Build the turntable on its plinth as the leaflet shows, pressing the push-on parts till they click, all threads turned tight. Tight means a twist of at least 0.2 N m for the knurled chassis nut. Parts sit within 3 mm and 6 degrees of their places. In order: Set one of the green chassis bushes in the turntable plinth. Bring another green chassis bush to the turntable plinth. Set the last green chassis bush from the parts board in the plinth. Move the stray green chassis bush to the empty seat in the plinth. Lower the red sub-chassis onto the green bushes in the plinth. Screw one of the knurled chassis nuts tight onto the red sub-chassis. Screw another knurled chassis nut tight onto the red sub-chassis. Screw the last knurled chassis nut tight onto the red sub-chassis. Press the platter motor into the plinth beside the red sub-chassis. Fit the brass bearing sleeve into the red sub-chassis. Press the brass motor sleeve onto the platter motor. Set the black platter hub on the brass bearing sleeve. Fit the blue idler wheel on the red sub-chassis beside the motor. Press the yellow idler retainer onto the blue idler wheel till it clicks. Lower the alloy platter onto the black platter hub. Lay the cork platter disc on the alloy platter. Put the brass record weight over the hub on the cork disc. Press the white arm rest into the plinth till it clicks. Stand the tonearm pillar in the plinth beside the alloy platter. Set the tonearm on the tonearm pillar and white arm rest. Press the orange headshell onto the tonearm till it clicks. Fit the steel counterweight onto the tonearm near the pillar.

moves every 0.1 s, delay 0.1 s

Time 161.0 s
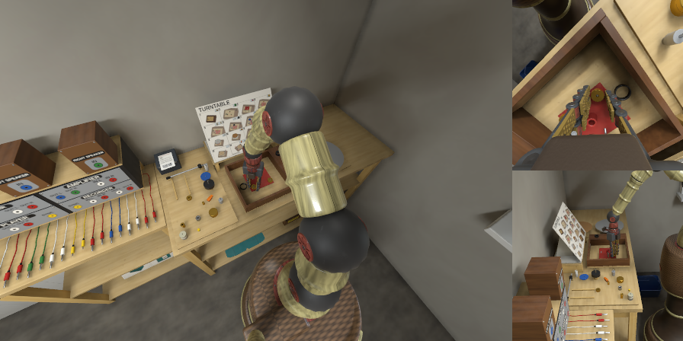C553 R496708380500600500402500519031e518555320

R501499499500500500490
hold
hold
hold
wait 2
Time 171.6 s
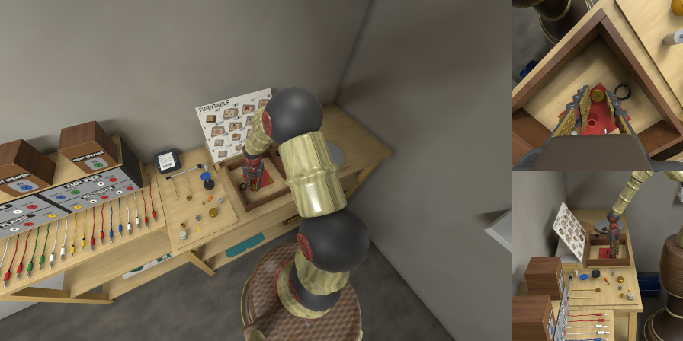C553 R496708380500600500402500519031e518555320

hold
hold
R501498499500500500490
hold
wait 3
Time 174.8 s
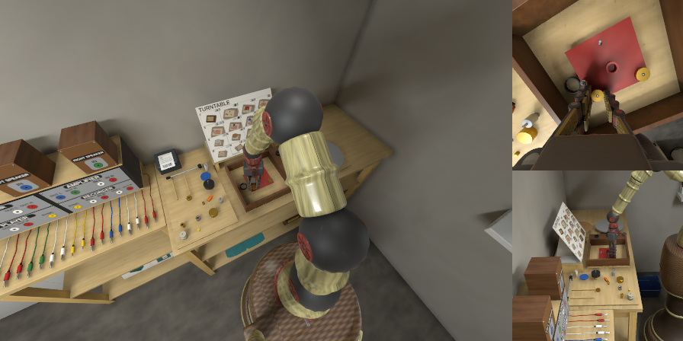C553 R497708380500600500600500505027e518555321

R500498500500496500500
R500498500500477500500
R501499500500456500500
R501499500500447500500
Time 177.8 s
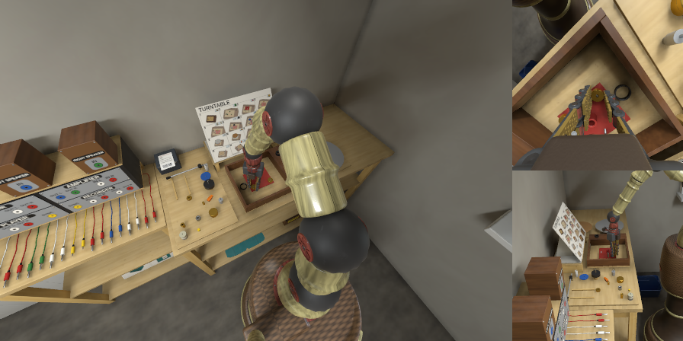C553 R496708380500600501402500519025e519555320

hold
R501499500500511500500
R501499500500530500500
R501499499500543500500
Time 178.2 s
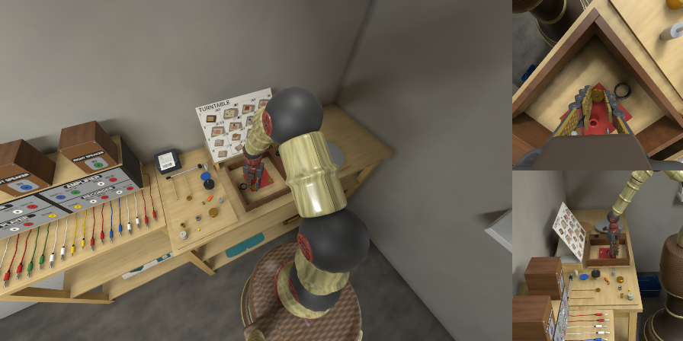C553 R496708380500600501408500539025e518555321

R501499499500547500500
R501499499500548500500
R501499499500548500500
R501499499500548500500
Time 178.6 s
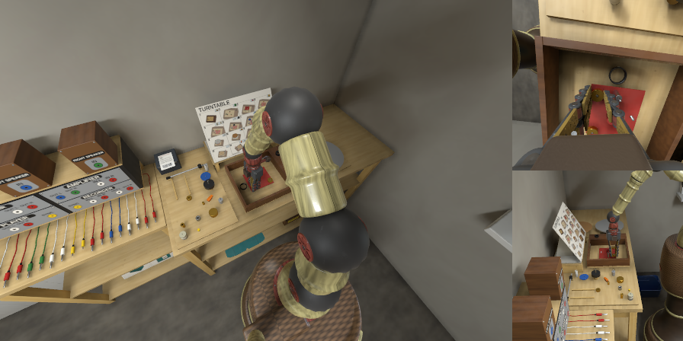C553 R496708380500600500456500590025e518555320

R501499499500548500500
R501499499500548499500
R501499499500548499500
R501499499500548500500
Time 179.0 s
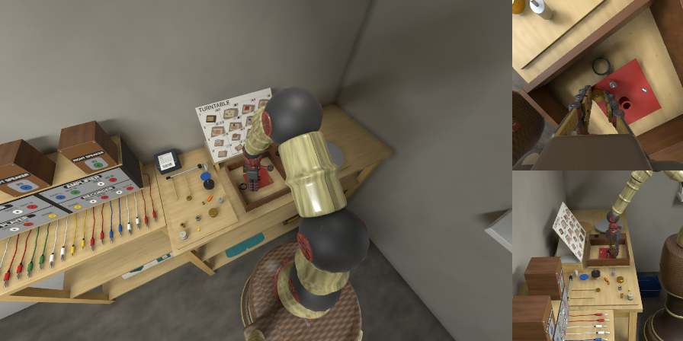C553 R496708380501600500526500597025e518555321

R501499499501549500500
R501499499501549500500
R501499499500549500500
R501499500500539500500
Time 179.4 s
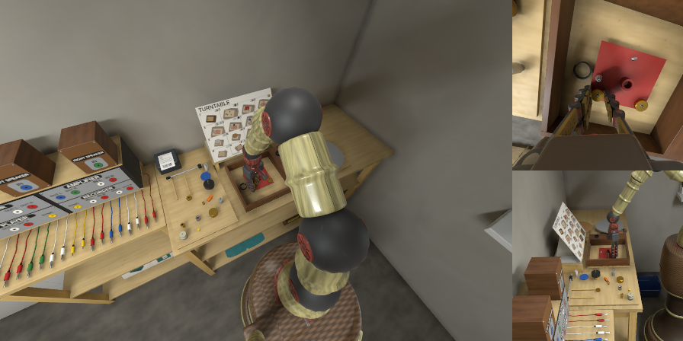C553 R496708380501600500583499555025e518556321

R501499500500521500500
R500499500500508500500
R500499500500503500500
hold
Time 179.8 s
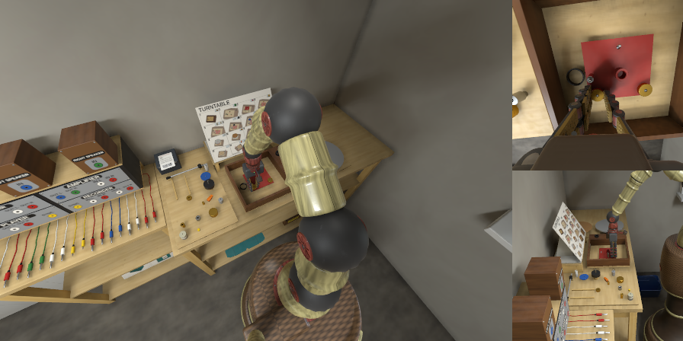C553 R496708380501600499592499538025e518556321

hold
R500499500501517500500
R500499500501532500500
R501499499500526500500
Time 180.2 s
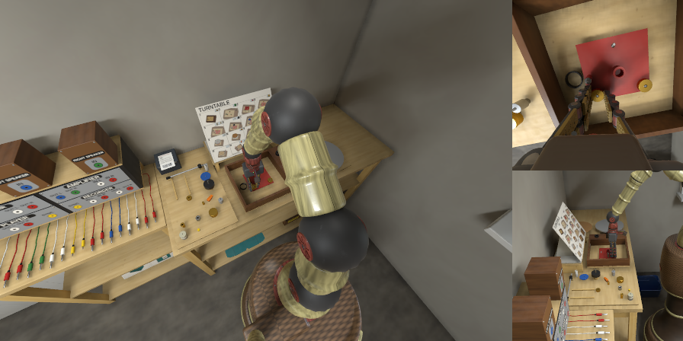C553 R496708380501600500599499516025e518556321

R501499499500512501500
hold
R501498500501502500500
hold
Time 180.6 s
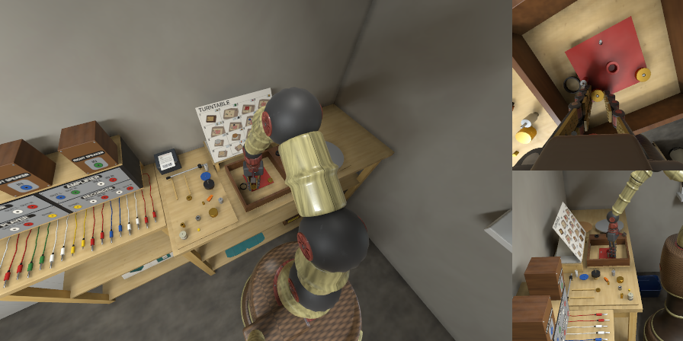C553 R496708380501600500600500506025e518556321

hold
Re497501507
hold
R501498500500500500516
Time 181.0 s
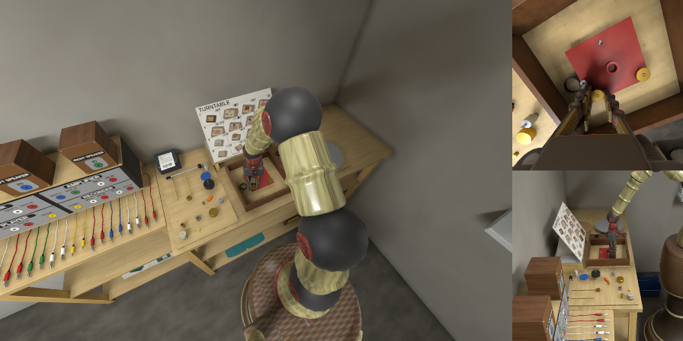C553 R496708380501600500600499505025e518555321

hold
hold
hold
hold
R501499499
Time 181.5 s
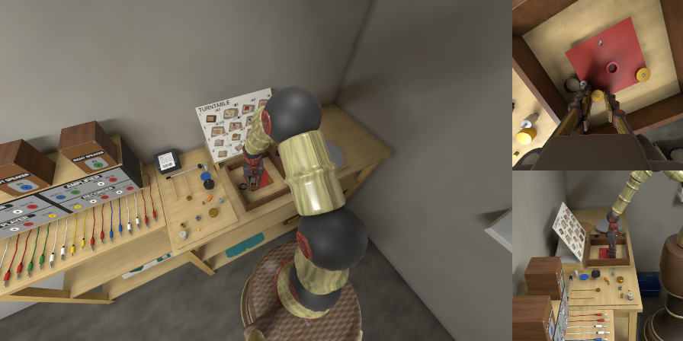C553 R496708380501600500600499505032e518555321

hold
hold
R500493498
R499483498
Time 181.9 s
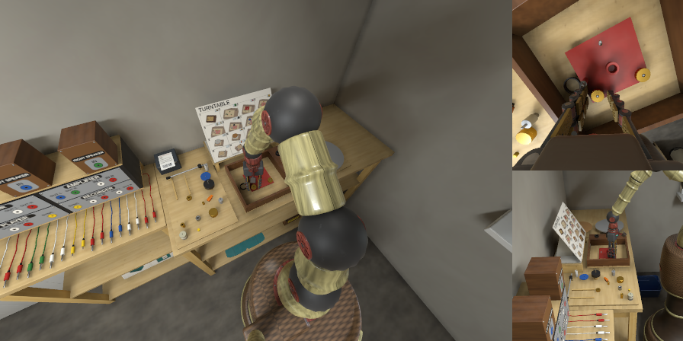C553 R496708380501600500600499505041e518555321

R492475498500498500500
R482472497500494500500
R475476496500486500500
R475485496500476500500
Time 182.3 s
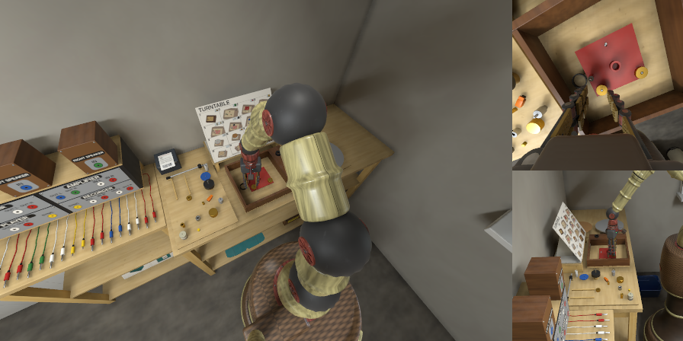C553 R491698379501600500599499512041e517550315

R475494495499469500500
R474497496499467500500
R471498496500468501500
R468500494500468501500
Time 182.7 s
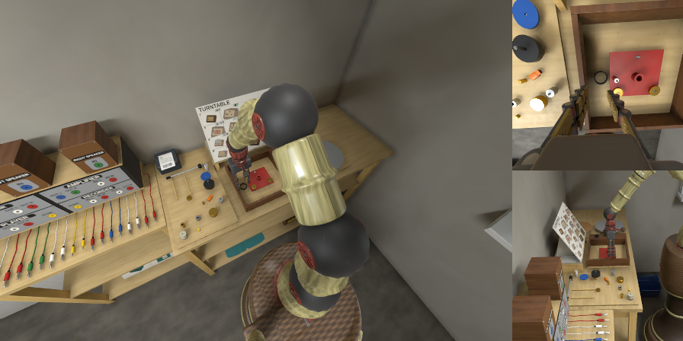C553 R479696377502600500584499555041e512551314

R466502493499468501500
R465503494499468501500
R465503495500468501500
R466503494500467501500
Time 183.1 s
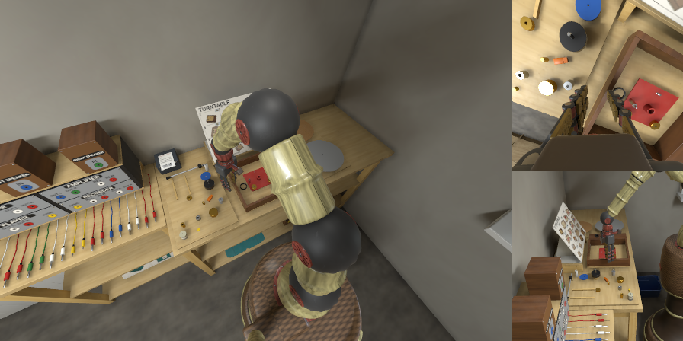C553 R464697375501600500548500588041e504554314

R466502494500467501500
R466502494500468501500
R465502494500468501500
R465503494500468501500
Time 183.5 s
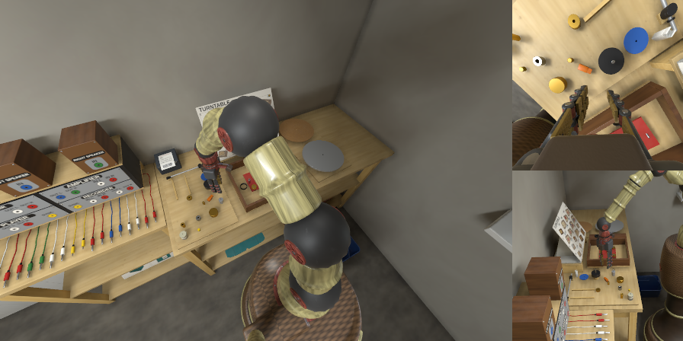C553 R448699372501600500500500600041e495557314

R465503494499468501500
R466503494499468501500
R467503494500468501500
R469503494500468501500
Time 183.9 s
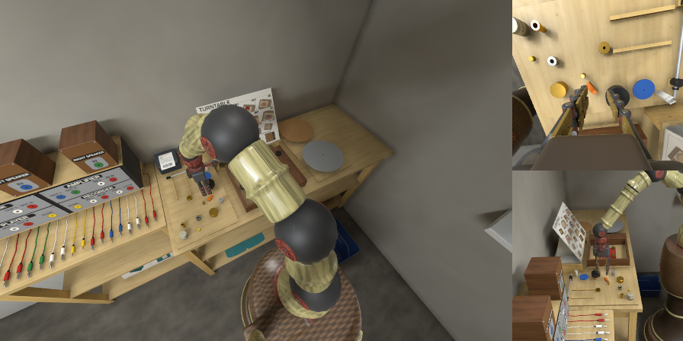C553 R433701370501600500453501588041e487562315

R472502495500468501500
R476503496500468501500
R477505496500472501500
R477508496500480501500
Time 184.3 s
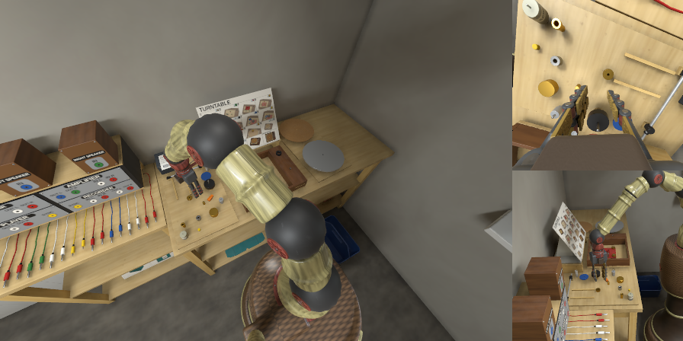C553 R420703368501600500418501557041e480567315

R481510496500488501500
R488510497
R495508499
R500505499
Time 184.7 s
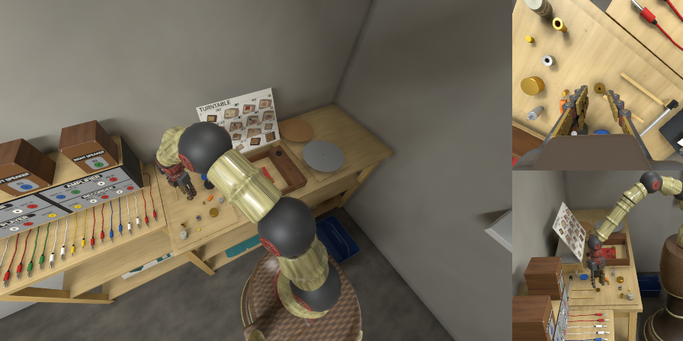C553 R413708366501600500410501543041e476572316

R501502499
R501500499
R501500499
hold
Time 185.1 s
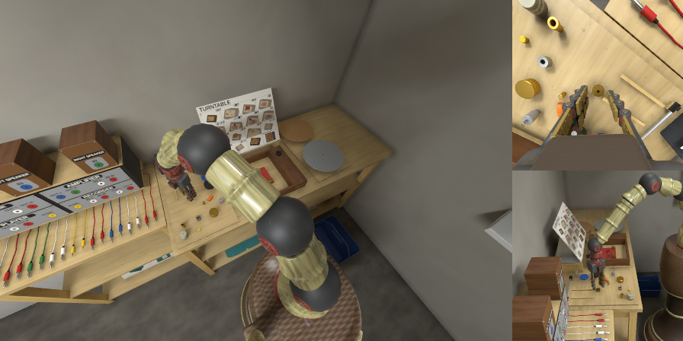C553 R412710366500600500410500543041e475572316

hold
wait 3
R502497500
hold
hold
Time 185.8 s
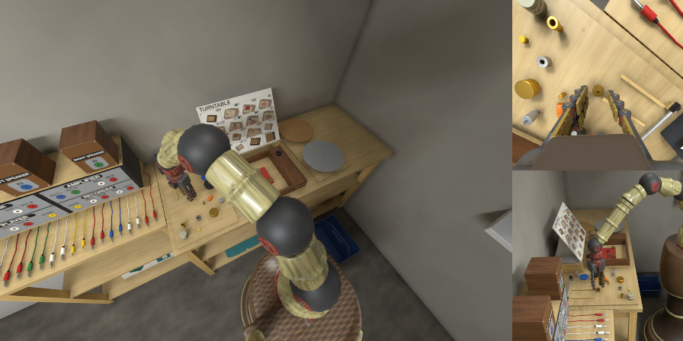C553 R413710366500600500410500544041e475572316

hold
R501504499
R500509499
R500509498499500500500
R500505499
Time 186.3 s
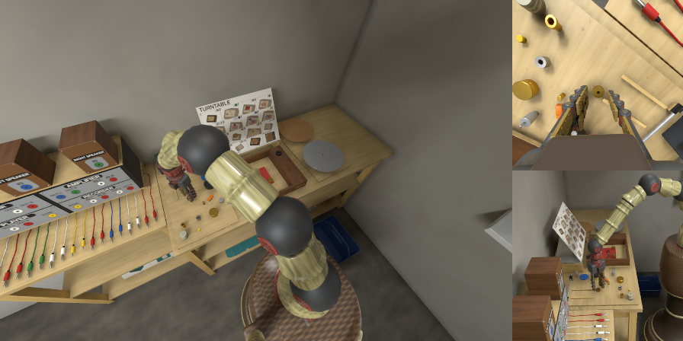C553 R412712366500600500410500544041e474574317

R501502500
R502500499
R502499499
hold
